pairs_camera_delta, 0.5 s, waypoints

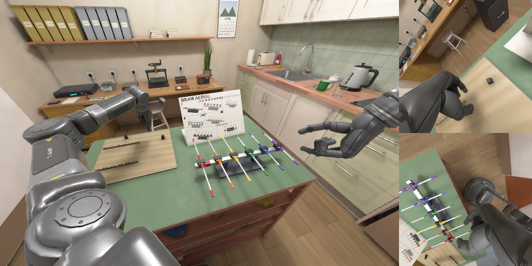R 307 22 388, -67 5 74, 24 96 15, 22, tips 15 21 124, 15 72 125, 6 44 75, -10 40 66, -22 40 60. L -286 -29 759, -4 91 41, 22 41 -89, 17, tips 15 -24 125, 15 -69 126, 6 -44 74, -10 -40 67, -21 -39 60. Base. Head 38 36. Camera 556, -2 -79 -61

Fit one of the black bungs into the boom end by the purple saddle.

R: position x=-19 y=+29 z=+66 rotation rx=-10.2 ry=-10.7 rz=+30.9 thumb thumb_x=+0 thumb_y=+0 thumb_z=+0 index index_x=+0 index_y=+0 index_z=+0 middle middle_x=+0 middle_y=+0 middle_z=+0 ring ring_x=+0 ring_y=+0 ring_z=+0 little little_x=+0 little_y=+0 little_z=+0 | L: position x=-175 y=-5 z=+57 rotation rx=+6.0 ry=-21.4 rz=-9.4 grip=+1 thumb thumb_x=+0 thumb_y=+0 thumb_z=+0 index index_x=+0 index_y=+0 index_z=+0 middle middle_x=+0 middle_y=+0 middle_z=+0 ring ring_x=+0 ring_y=+0 ring_z=+0 little little_x=+0 little_y=+0 little_z=+0
